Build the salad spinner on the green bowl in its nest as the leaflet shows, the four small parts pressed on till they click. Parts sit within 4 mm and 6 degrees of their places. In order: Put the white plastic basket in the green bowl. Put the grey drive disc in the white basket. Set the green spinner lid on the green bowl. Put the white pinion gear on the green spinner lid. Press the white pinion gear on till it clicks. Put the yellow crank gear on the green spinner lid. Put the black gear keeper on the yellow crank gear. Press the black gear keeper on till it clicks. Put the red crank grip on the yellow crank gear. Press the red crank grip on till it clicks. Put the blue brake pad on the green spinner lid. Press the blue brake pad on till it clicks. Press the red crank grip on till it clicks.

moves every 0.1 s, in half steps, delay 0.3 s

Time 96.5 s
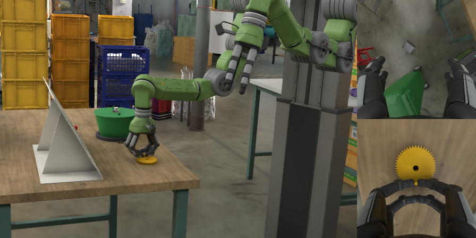C514 R474642687500600500415500448002t519491630i518508630m482506629r482494629e543578723 L538553562477594475512528595126t518574647i518426647m482426647r482574647e598533626

R516446467500442500500
R514448468500440500500
R515452470500438500500
R514454471501438501500
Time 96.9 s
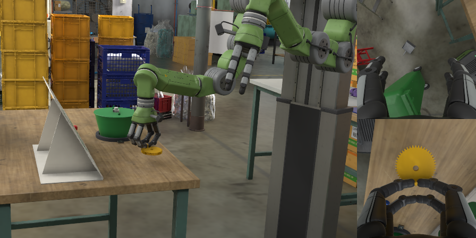C514 R476631682499600499437499422002t519491630i518508630m482506629r482494629e543576722 L538553562477594475512528595126t518574647i518426647m482426647r482574647e598533626

R515456472501438501500
R514458474501438499500
R514458474501438499500
R514460474501440501500
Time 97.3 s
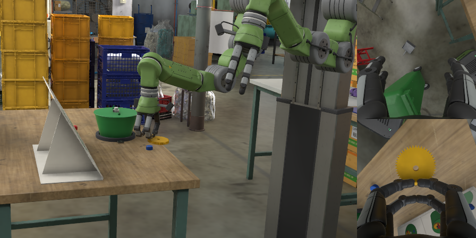C514 R479621675498600499479499402002t519491630i518508630m482506629r482494629e543573719 L538553561477594475512528595126t518574647i518426647m482426647r482574647e598533626

R515462475501438501500
R515464475500438500500
R517464474500438500500
R518466475501438501500
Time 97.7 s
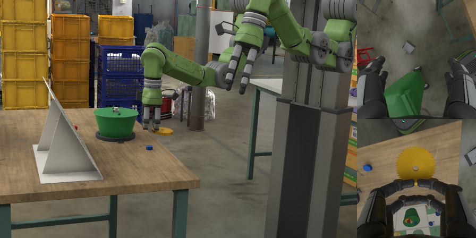C514 R482612669498600500525500403002t519491630i518508630m482506629r482494629e542569716 L538553561477594475512528595126t518574647i518426647m482426647r482574647e598533626

R520468474501438501500
R520470474501438501500
R522472474501438501500
R525478474501440499500
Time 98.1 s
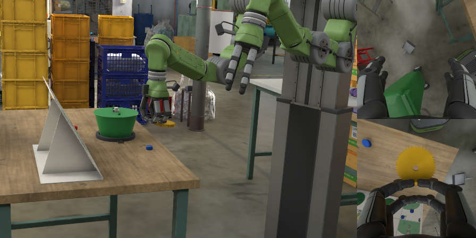C514 R485605663497600499566501425002t519491630i518508630m482506629r482494629e542565714 L538553562477594475512528595126t518574647i518426647m482426647r482574647e598533626

R531484474501440499500
R534490475501438501500
R536494475501438501500
R538498476501438501500
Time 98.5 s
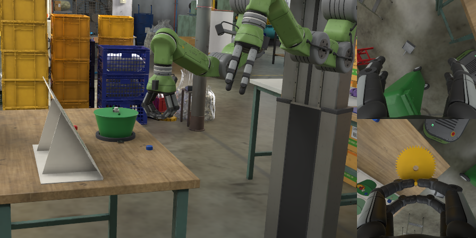C514 R491601657498600499593502463002t519491630i518508630m482506629r482494629e543561711 L538553561477594475512528595126t518574647i518426647m482426647r482574647e598533626

R536498475501438501500
R536500475501438501500
R538498476501438501500
R538498476501440501500
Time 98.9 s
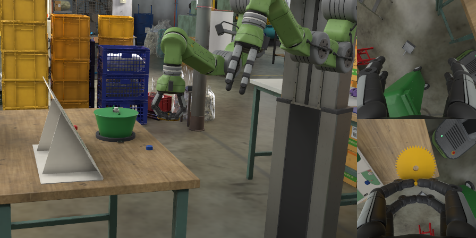C514 R498600651497600499599504510002t519491630i518508630m482506629r482494629e547559710 L538553561477594475512528595126t518574647i518426647m482426647r482574647e598533626

R539498478501440501500
R541500479501438501500
R543502482501438501500
R546500482501440501500
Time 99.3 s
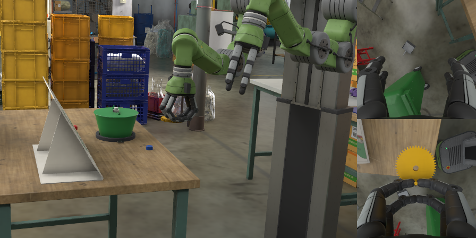C514 R506600645496600499584504553002t519491630i518508630m482506629r482494629e550557709 L538553561477594475512528595126t518574647i518426647m482426647r482574647e598533626

R549502488501440501500
R551502491501438501500
R553504492501438501500
R554504494503440500500
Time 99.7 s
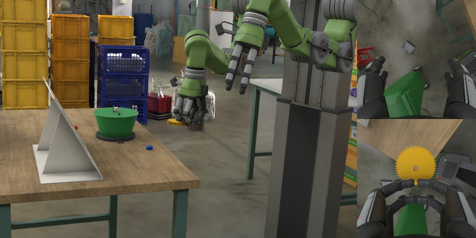C514 R516601641495600498551504586002t519491630i518508630m482506629r482494629e553556709 L538553561477594475512528595126t518574647i518426647m482426647r482574647e598533626

R558506495503440500500
R560504497501442501500
R557504497501448501500
R554504497503454500500
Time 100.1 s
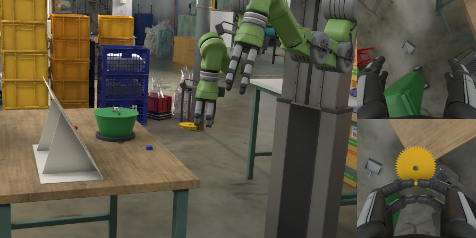C514 R528602639495600498507502600002t519491630i518508630m482506629r482494629e558556711 L538553561477594475512528595126t518574647i518426647m482426647r482574647e598533626

R544504498503464500500
R533502500500476500500
R517500501500488500500
R506500503500496500500
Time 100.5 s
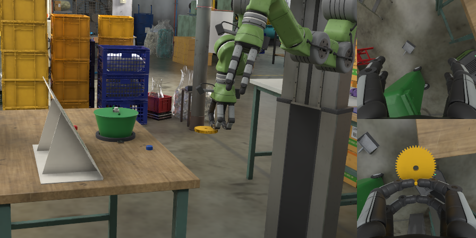C514 R539603638495600498472500596002t519491630i518508630m482506629r482494629e561555713 L538553561477594475512528595126t518574647i518426647m482426647r482574647e598533626

hold
hold
hold
R501498501 B500497500
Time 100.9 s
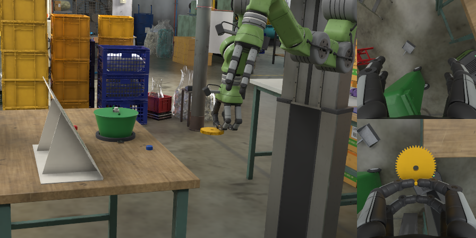C514 R542603638495600498467500594002t519491630i518508630m482506629r482494629e562556714 L538553561477594475512528595126t518574647i518426647m482426647r482574647e598533626

B499491500
B499484500
B499477500
B498470500
B497464501
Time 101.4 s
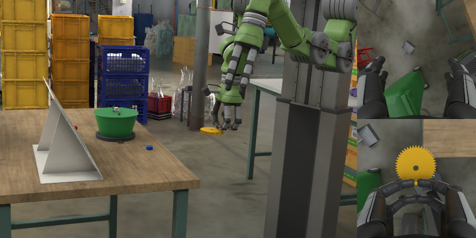C514 R541603639494600498467500594002t519491630i518508630m482506629r482494629e560556716 L537554562476594476512528595126t518574647i518426647m482426647r482574647e596533629

B497459501
B497454500
B497450500
B497445500
